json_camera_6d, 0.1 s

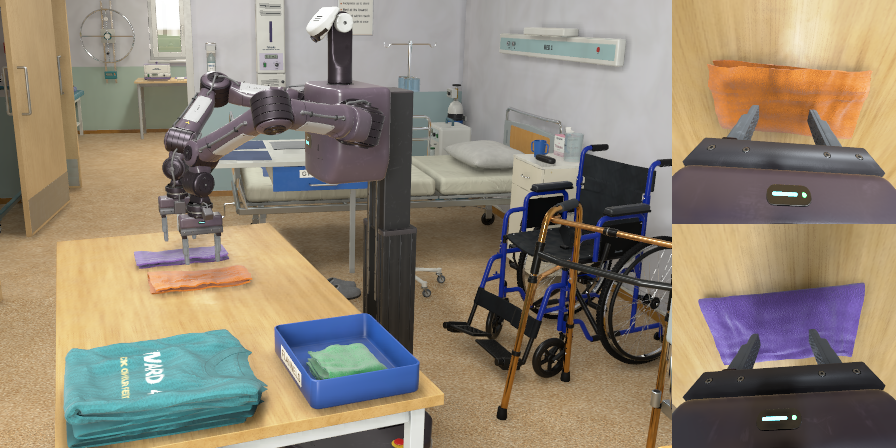R -463 35 2187, 0 96 27, 95 -9 31, 70. L -360 92 1981, 0 96 27, -95 9 -31, 70. Base. Camera 1530, 0 -96 -27
{"right": {"position": [-0.463, 0.035, 2.187], "rotation": [-0.323, -0.255, 0.911, 0.946, -0.086, 0.312], "gripper": 0.070}, "left": {"position": [-0.360, 0.092, 1.981], "rotation": [0.323, 0.253, -0.912, -0.946, 0.090, -0.310], "gripper": 0.070}, "base": [0.000, 0.000, 0.000]}

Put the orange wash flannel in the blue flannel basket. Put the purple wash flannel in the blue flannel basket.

{"right": {"position": [-0.463, 0.060, 2.188], "rotation": [-0.324, -0.253, 0.912, 0.946, -0.082, 0.313], "gripper": 0.070}, "left": {"position": [-0.367, 0.115, 1.991], "rotation": [0.324, 0.254, -0.911, -0.946, 0.086, -0.312], "gripper": 0.070}, "base": [0.000, 0.000, 0.000]}
